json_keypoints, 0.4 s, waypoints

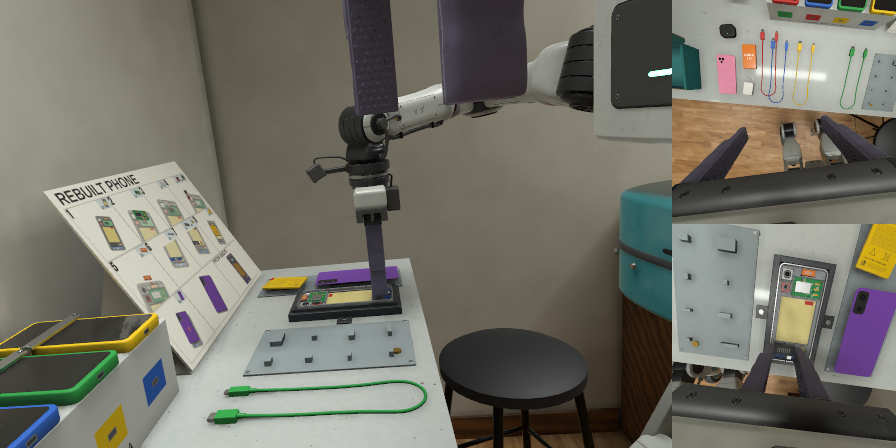R 328 -407 42, 0 0 -100, -23 -97 0, 35. L 422 126 326, 0 0 -100, 0 -100 0, 128. Camera 494 344 313, -14 -97 -21, -98 16 -11
{"right": {"points": [328.3, -407.4, 161.8, 334.5, -380.6, 41.8, 321.7, -434.4, 41.9]}, "left": {"points": [421.5, 126.4, 445.6, 421.7, 52.3, 325.7, 421.5, 200.3, 325.5]}}

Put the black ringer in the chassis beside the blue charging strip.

{"right": {"points": [328.8, -406.9, 155.1, 336.8, -372.8, 35.0, 320.4, -441.2, 35.1]}, "left": {"points": [421.4, 126.5, 445.6, 421.7, 52.5, 325.7, 421.4, 200.5, 325.6]}}
